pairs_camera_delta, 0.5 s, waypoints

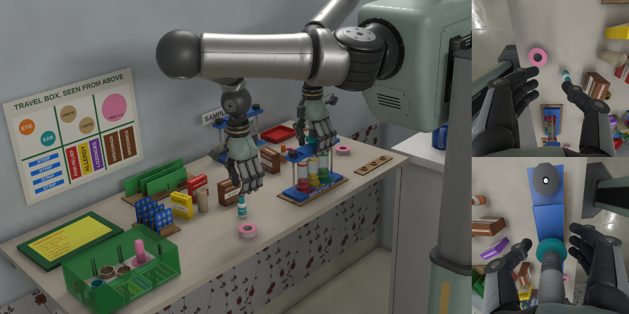R 222 -36 1717, 5 91 42, 66 29 -69, 62, tips 0 -40 145, 23 39 147, 0 39 147, -23 39 146. L 17 72 1554, 7 90 43, -60 -30 74, 39, tips 0 28 145, 23 -27 146, 0 -28 146, -23 -27 147. Base. Camera 1759, -6 -90 -42

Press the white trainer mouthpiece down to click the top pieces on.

R: position x=+2 y=+12 z=+6 rotation rx=-0.1 ry=+0.3 rz=-0.7 thumb thumb_x=+0 thumb_y=+0 thumb_z=+0 index index_x=+0 index_y=+0 index_z=+0 middle middle_x=+0 middle_y=+0 middle_z=+0 ring ring_x=+0 ring_y=+0 ring_z=+0 | L: position x=-1 y=+0 z=+1 rotation rx=+0.0 ry=+0.0 rz=+0.0 grip=-1 thumb thumb_x=+0 thumb_y=+1 thumb_z=+0 index index_x=+0 index_y=+0 index_z=+0 middle middle_x=+0 middle_y=+0 middle_z=+0 ring ring_x=+0 ring_y=+0 ring_z=+0 | base forward=+0 left=+0 turn_left=+0.0
